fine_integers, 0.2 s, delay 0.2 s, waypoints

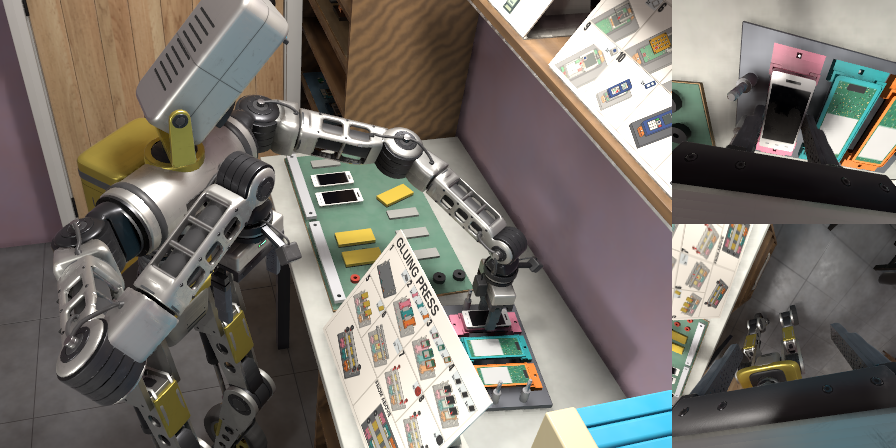R 307 -150 419, 0 0 -100, 0 -100 0, 110. L 564 350 48, 0 1 -100, 60 -80 -1, 46. Base. Camera 765 -744 1211, -36 66 -66, 86 51 5
30749,-14991,41907,31413,5,5,11000,56436,35031,4753,-29769,-9837,29,4608,0,0,0

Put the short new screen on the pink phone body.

30747,-15003,41902,31416,0,-1,11000,56456,34980,4553,-29778,-9825,10,4254,3,-4,-5
